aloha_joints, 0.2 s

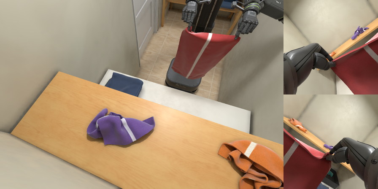R joints 81 39 -80 121 13 -80 83, 585 -71 520, 61 9 -79, 79 0 61, 0, tips 13 37 104, 13 49 106, 5 38 53, -8 36 47, -18 35 42. L joints 57 47 -51 125 13 -73 64, 585 150 519, 61 -9 -79, -79 0 -61, 0, tips 12 -33 105, 14 -42 105, 5 -38 53, -8 -36 47, -18 -35 42. Torso joints 941. Base. Camera 1236 -38 1009, -41 -22 -89, -36 93 -6
[0.989, 0.821, -0.893, 2.190, 0.229, -1.281, 1.124, 0.00, 0.012, -0.033, 0.105, 0.014, -0.042, 0.105, 0.005, -0.038, 0.053, -0.008, -0.036, 0.047, -0.018, -0.035, 0.042, 1.407, 0.676, -1.388, 2.119, 0.221, -1.399, 1.453, 0.00, 0.013, 0.037, 0.104, 0.013, 0.049, 0.106, 0.005, 0.038, 0.053, -0.008, 0.036, 0.047, -0.018, 0.035, 0.042, 0.941, 0.000, 0.000, 0.000]

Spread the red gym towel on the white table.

[0.988, 0.827, -0.890, 2.207, 0.230, -1.292, 1.127, 0.00, 0.019, -0.074, 0.077, 0.024, -0.003, 0.074, 0.005, -0.038, 0.053, -0.008, -0.036, 0.047, -0.018, -0.035, 0.043, 1.409, 0.680, -1.386, 2.136, 0.221, -1.413, 1.455, 0.00, 0.020, 0.076, 0.076, 0.024, 0.005, 0.075, 0.005, 0.037, 0.053, -0.008, 0.036, 0.047, -0.018, 0.034, 0.043, 0.941, 0.000, 0.000, 0.000]
